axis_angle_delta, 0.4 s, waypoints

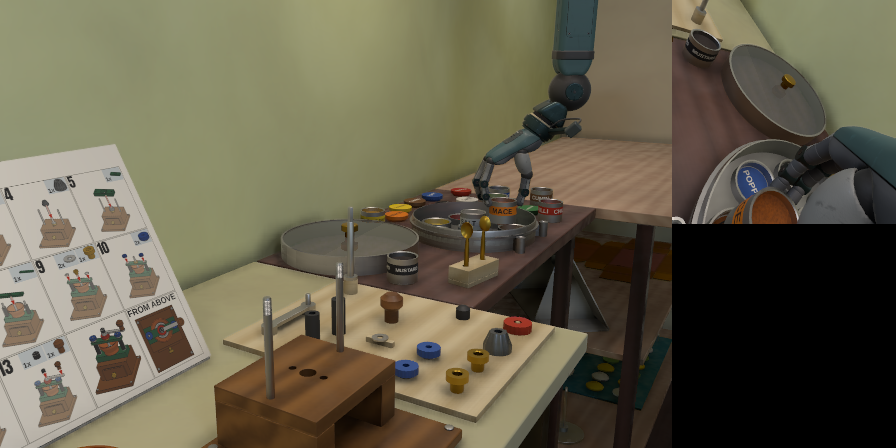R 471 187 952, 0 0 -100, 92 38 0, 44, tips 15 17 124, 24 75 125, 6 76 125. Base. Camera 160 1484 1250, 45 -86 -26, -89 -46 -1

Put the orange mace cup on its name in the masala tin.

position: 0.2 0.0 -0.9; gripper: 2.9; thumb: 0.1 2.3 -0.5; index: -0.2 -1.2 -0.2; middle: 0.0 -1.2 -0.3
base: 0.0 0.0 0.0
